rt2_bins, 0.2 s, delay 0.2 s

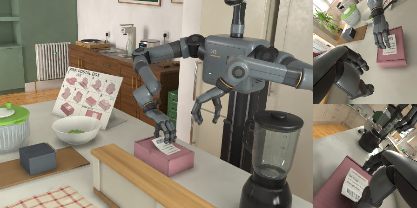R 500 5 1031, 2 26 -96, 4 96 26, 79, tips 18 -9 120, 27 87 125, 6 87 125, -16 87 121. L 508 230 1190, -4 7 -100, -54 84 8, 35, tips 17 -21 124, 26 -73 125, 6 -73 125, -15 -73 121. Base. Camera 1497 1009 1644, -65 -70 -31, -74 67 4

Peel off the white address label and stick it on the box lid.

0 129 130 124 116 128 128 68 128 129 128 128 128 128 128 128 128 128 128 128 128 128 128 128 128 128 161 128 128 128 128 128 128 128 128 128 128 128 128 128 128 128
